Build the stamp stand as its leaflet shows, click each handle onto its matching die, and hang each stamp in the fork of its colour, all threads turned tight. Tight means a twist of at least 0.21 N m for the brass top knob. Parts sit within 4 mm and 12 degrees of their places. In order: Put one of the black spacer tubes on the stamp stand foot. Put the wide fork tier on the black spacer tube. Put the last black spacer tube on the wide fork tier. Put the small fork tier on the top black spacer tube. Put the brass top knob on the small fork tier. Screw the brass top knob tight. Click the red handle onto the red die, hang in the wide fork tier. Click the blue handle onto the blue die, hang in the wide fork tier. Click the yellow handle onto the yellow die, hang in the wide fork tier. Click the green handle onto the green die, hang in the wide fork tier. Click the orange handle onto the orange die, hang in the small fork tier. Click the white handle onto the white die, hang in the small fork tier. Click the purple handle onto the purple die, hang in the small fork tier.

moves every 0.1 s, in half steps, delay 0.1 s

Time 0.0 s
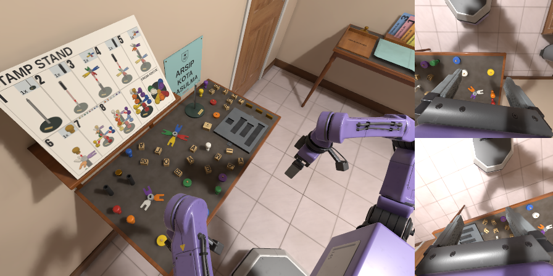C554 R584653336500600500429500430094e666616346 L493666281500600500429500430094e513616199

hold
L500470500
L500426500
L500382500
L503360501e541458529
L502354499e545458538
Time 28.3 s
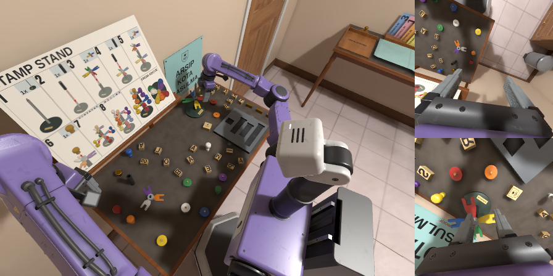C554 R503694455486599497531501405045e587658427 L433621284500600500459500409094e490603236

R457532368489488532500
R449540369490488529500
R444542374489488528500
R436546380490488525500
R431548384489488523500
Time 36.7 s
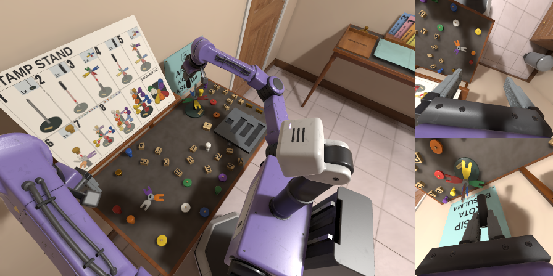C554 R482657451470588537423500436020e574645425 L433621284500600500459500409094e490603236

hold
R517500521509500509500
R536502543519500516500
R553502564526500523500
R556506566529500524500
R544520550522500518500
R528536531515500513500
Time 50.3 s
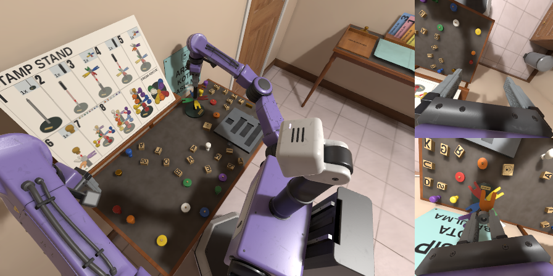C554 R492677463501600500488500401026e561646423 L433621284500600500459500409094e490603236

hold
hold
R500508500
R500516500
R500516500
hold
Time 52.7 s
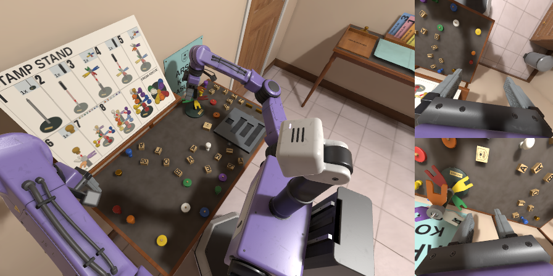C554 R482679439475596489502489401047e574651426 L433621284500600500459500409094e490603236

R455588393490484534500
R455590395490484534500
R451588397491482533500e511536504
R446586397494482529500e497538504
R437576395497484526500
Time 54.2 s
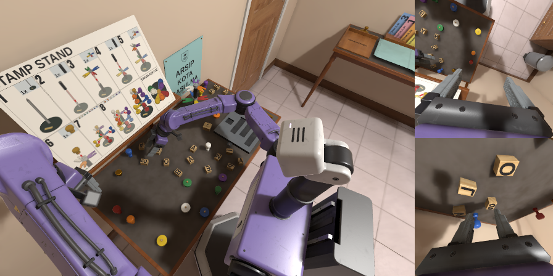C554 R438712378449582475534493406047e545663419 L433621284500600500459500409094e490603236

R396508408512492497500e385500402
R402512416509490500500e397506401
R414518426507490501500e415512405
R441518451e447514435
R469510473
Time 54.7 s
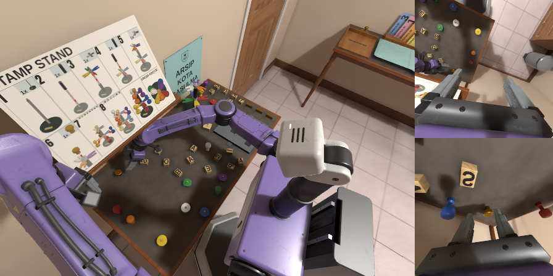C554 R418713360452585478540499408047e523663401 L433621284500600500459500409094e490603236

hold
hold
hold
hold
hold
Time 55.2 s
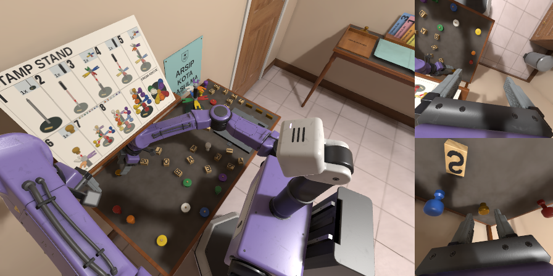C554 R414715357452585478541500409047e520664396 L433621284500600500459500409094e490603236

hold
R500500500
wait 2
R489522496
R479542492
R474552488
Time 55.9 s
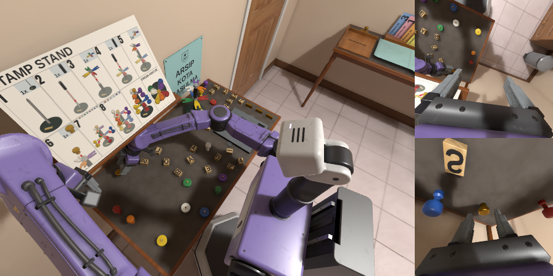C554 R413716357452585478541500409047e519664396 L433621284500600500459500409094e490603236

R474546488
R483530493
hold
hold
hold
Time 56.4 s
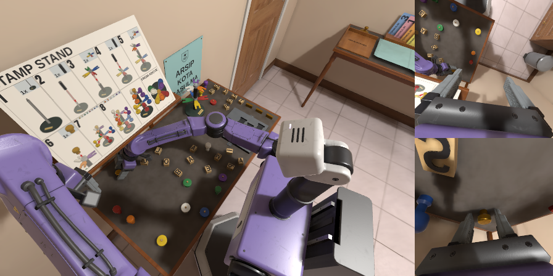C554 R409724355452585478541500409047e516668390 L433621284500600500459500409094e490603236

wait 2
R500498500500500500460
R500498500500500500460
R500498500500500500460
R500500500500500500490
R500500500500500500490
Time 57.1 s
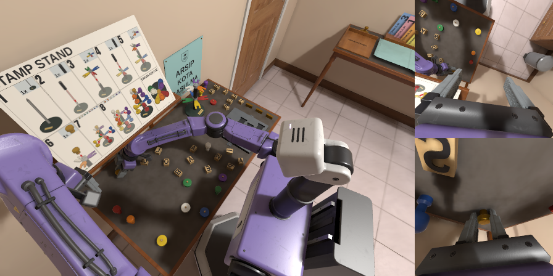C554 R409724355452585478541500409028e516668390 L433621284500600500459500409094e490603236

R502500499500500500490
hold
hold
R500500500
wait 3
R505468506
R514438515499500503500e516476530
R540426541495502507500e546472573
R565438566490502511500e576482603
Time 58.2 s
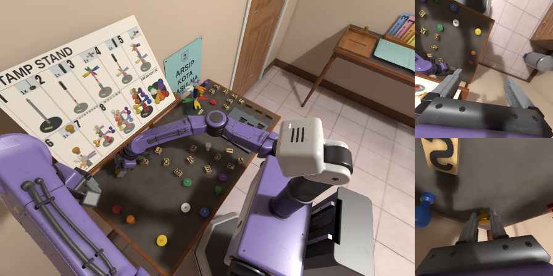C554 R410720356452585478541500409028e517666391 L432621284500600500459500409094e490603236

R585456586487502515500e602492620
R594466595485502516500e615502616
R597474596486502513500e622508602
R597476596486502513500e625512586
R595476597486502513500e626512573
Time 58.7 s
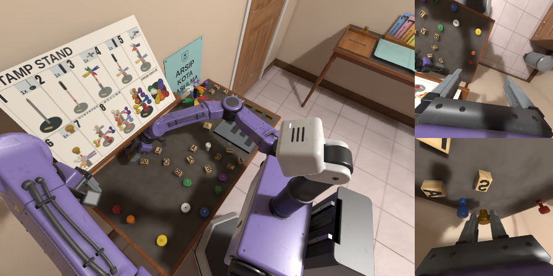C554 R425710371443578473540497408028e536664413 L433621284500600500459500409094e490603236

R592472600488502512500e624508560
R590468601489504510500e620506547
R588462602490506507500
R585456604489508505500
R583452604491510504500
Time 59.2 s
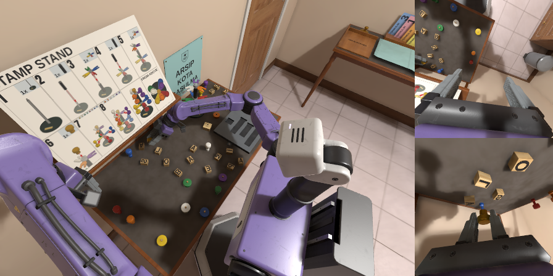C554 R443704391437571468538492408028e560666425 L433621284500600500459500409094e490603236

R577444605494512501500
R574442604496512497500
R572438605497512495500
R571436606498512492500
R570434609500512491500
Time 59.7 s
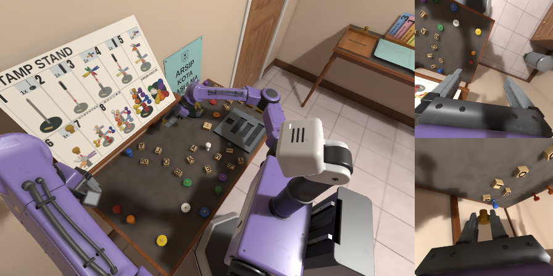C554 R459694412434569470530489405028e579663427 L433621284500600500459500409094e490603236

R570434609504512489500
R570436609506510488500
R569436607509508487500
R570434609511506486500e506488499
R570434609513506485500e496488500
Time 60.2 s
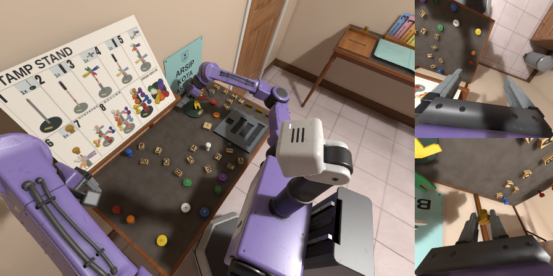C554 R473681433437574477523489403028e587660427 L433621284500600500459500409094e490603236

R570436610515506484500e489488501
R568442609516506483500
R564456602515506484500
R557474592514504487500
R539488563509504491500
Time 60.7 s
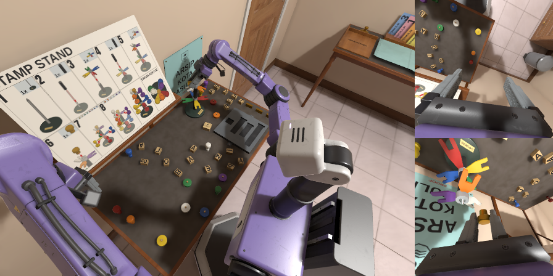C554 R487669455444582487518496402028e585657427 L433621284500600500459500409094e490603236

R522496536506502495500
hold
hold
hold
hold
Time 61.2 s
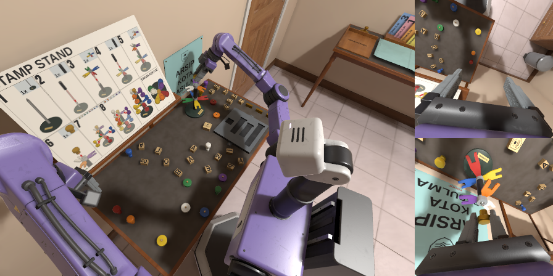C554 R492667463448585491517500401028e584656427 L433621284500600500459500409094e490603236

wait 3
R499512498
R499524498
R502530499
R502528499
hold
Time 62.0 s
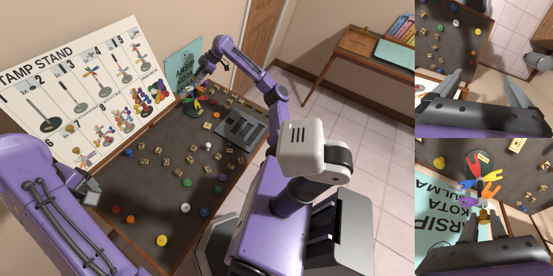C554 R492670463448585491517500401028e586657427 L433621284500600500459500409094e490603236

hold
hold
R500500500
hold
hold
R500498500500500500516
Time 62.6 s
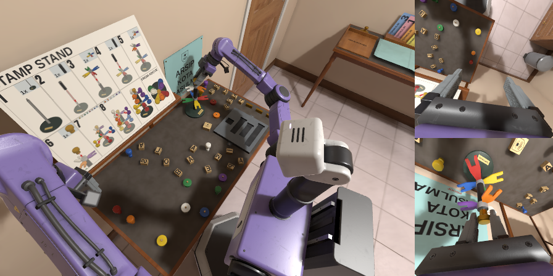C554 R492673463448585491517500401029e586657427 L433621284500600500459500409094e490603236

hold
hold
hold
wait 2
R499500498504500480500
R499500498507500459500
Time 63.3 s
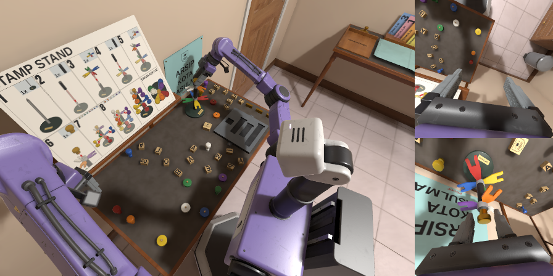C554 R492672463448585491517500401045e586657427 L433621284500600500459500409094e490603236

R499498498510500442500
R500500500511500435500
R500500500513500434500
R503500501512500437500
R503498501509500454500
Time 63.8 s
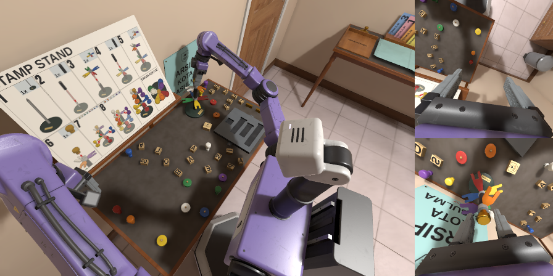C554 R492673463484599497517499401045e570650425 L433621284500600500459500409094e490603236

hold
hold
hold
hold
hold
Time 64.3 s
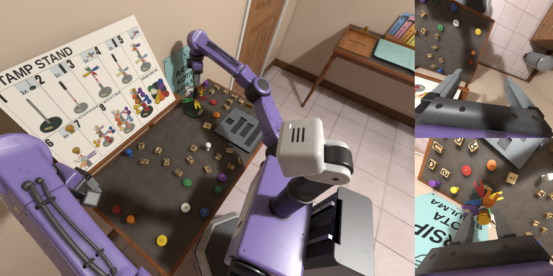C554 R492672463500600499517499401045e559646422 L433621284500600500459500409094e490603236

R500500500502500499460
R500500500500500500460
R500500500500500500467
hold
hold
hold
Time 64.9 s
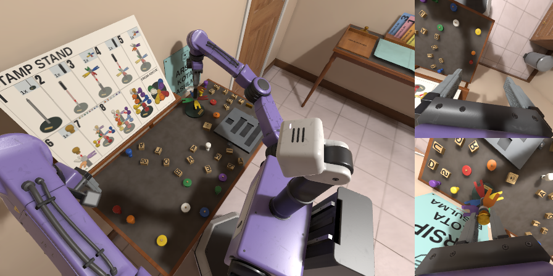C554 R492672463500600500517500401028e559646422 L433621284500600500459500409094e490603236

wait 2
R500500500500544500500e502498499
R500500500500586500500
R500500500500622500500e505490497
R500500500500634500500
R500500500500638500500
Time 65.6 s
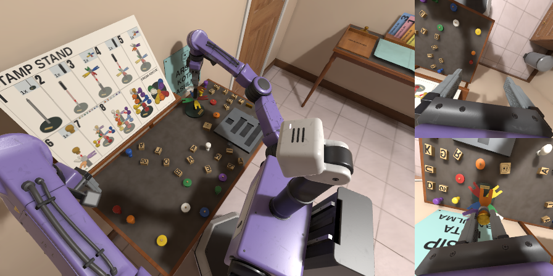C554 R492673463500600500472500404028e560645422 L433621284500600500459500409094e490603236

R500500500500640500500e505482496
R500500500500640500500
R500500500500640500500
R500500500500640500500e503484496
R500500500500640500500
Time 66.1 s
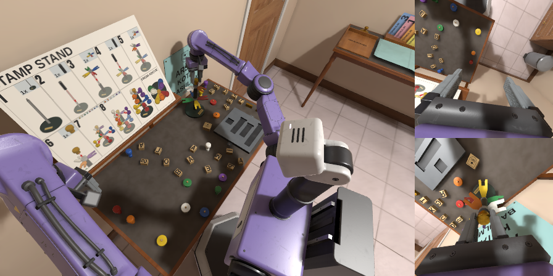C554 R492673463500600500405500469028e561641421 L433621284500600500459500409094e490603236

R500500500500640500500
R500500500500640500500
R500500500500640500500e501482493
R500500500500632500500
R500500500500596500500
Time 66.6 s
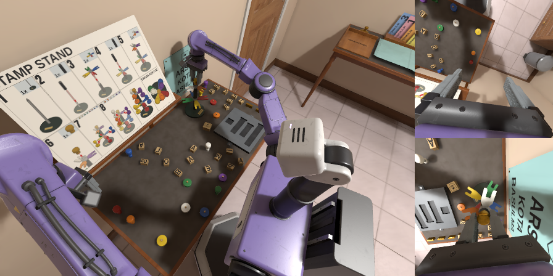C554 R492673463500600500421500562028e561637420 L433621284500600500459500409094e490603236

R500500500500554500500
hold
hold
R500500500500502500500
hold
hold
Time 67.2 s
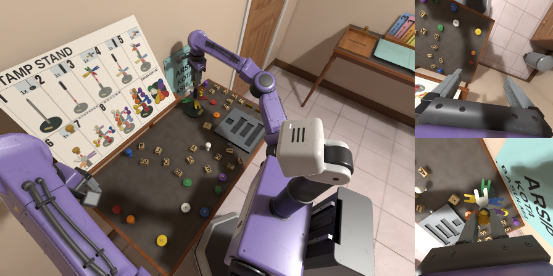C554 R492673463500600500445500584028e561635419 L433621284500600500459500409094e490603236

hold
R500500500500500500510
hold
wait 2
R500500500500476500500
R500500500500432500500
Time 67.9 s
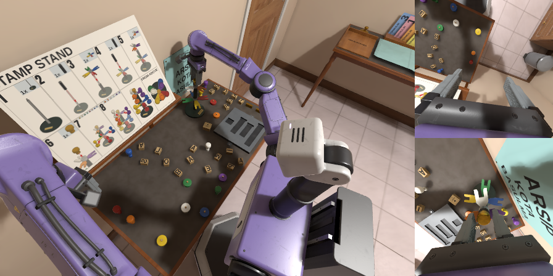C554 R492673463500600500446500584038e561635419 L433621284500600500459500409094e490603236

R500500500500392500500e498522510
R500500500500368500500
R500500500500358500500
R500500500500356500500
R500500500500356500500e496520506
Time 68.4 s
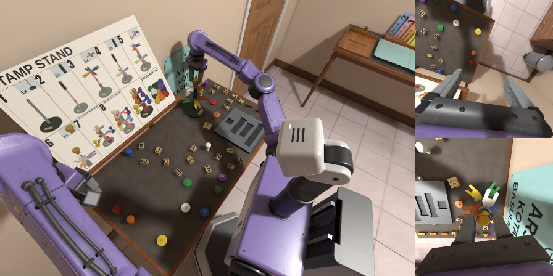C554 R492673463500600500405500532038e561638420 L433621284500600500459500409094e490603236

R502500499500356500500
R500500500502356499500
R500500500500354500500e498524505
R500500500500354500500
R500500500500354500500
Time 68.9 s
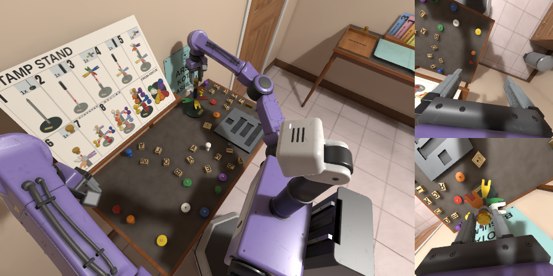C554 R492673463500600500423500437038e561642421 L433621284500600500459500409094e490603236

R500500500502356499500
R500500500500356500500e493520503
R502500499500356500500
R500500500500356500500
R500500500500356500500
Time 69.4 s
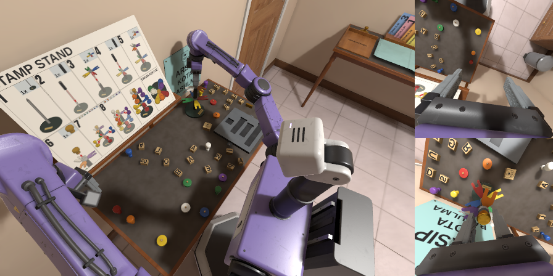C554 R492673463500600500513500401038e559646422 L433621284500600500459500409094e490603236

R500500500500356500500
R500500500500354500500
R500500500500354500500e497500499
R500500500500380500500
R500498500501422502500
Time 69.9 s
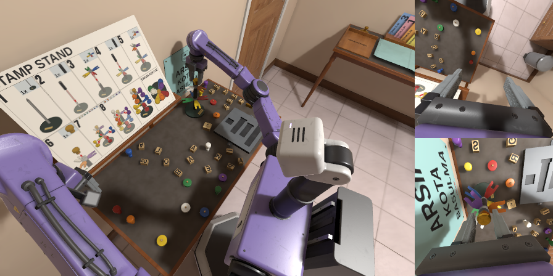C554 R492673463500600499591500458038e558649423 L433621284500600500459500409094e490603236

hold
hold
hold
hold
R502500499502500499462
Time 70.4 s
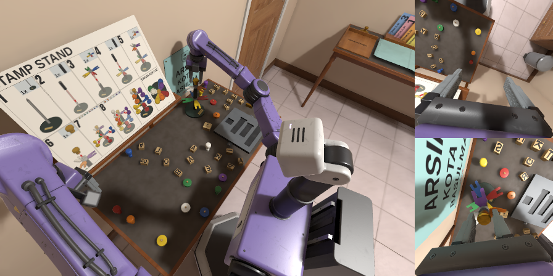C554 R492673463500600500600500491038e559648423 L433621284500600500459500409094e490603236

hold
hold
hold
R500500500499508498500
R500500500499546498500
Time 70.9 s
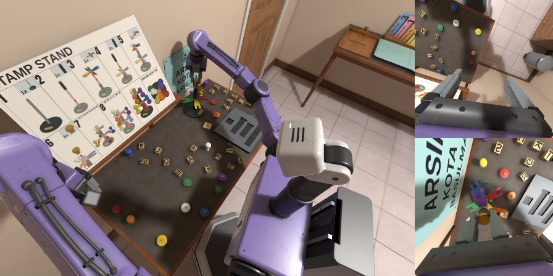C554 R492673463499600500600501491029e559648423 L433621284500600500459500409094e490603236

R499500498499592498500
R499500498499626498500
R499500498499642498500e500480496
R500500500497646499500
R500500500497648499500
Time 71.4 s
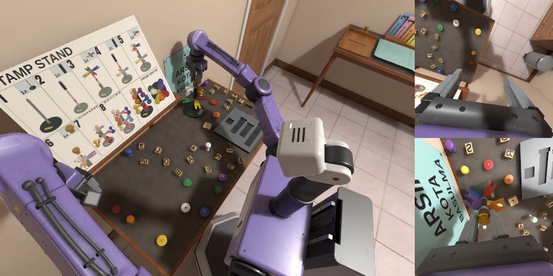C554 R492673463500600500571501430029e560645422 L433621284500600500459500409094e490603236

R500500500497648499500
R500500500497648499500e501480493
R500500500497648499500
R499500498498642501500
R499500498498618501500e501488497
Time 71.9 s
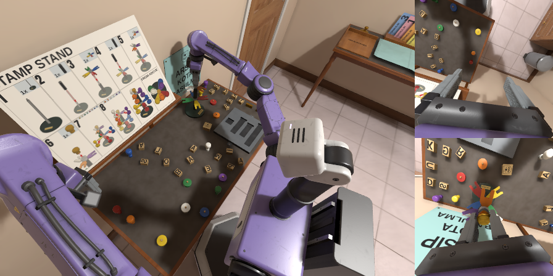C554 R492673463500600500477500403029e561641421 L433621284500600500459500409094e490603236

R500500500498588501500
R500500500498564501500
R500500500498552501500
R498500501498550501500
R498500501498554501500
